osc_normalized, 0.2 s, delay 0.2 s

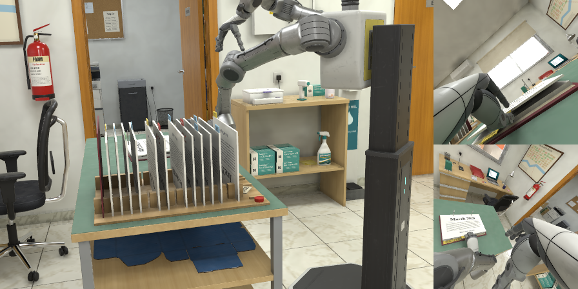R 558 75 1283, 0 0 -100, 100 0 0, 104, tips 9 -10 133, 25 112 135, 7 113 135, -11 113 131. L 751 221 893, 46 61 -65, -39 -52 -76, 6, tips 16 -34 134, 17 -65 135, 7 -48 79, -11 -43 71. Base. Camera -584 1764 1333, 57 -79 -23, -81 -58 -3

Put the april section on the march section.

[0.001, 0.000, -0.001, 0.003, -0.002, 0.000, -1.00, 0.000, 0.000, 0.000, 0.000, 0.000, 0.000, 0.000, 0.000, 0.000, 0.000, 0.000, 0.000, -0.076, 0.219, 0.151, -0.112, 0.046, 0.065, 1.00, 0.004, 0.000, -0.004, 0.003, -0.002, -0.005, 0.000, 0.000, 0.006, 0.000, 0.000, 0.006, 0.000, 0.000, 0.000]
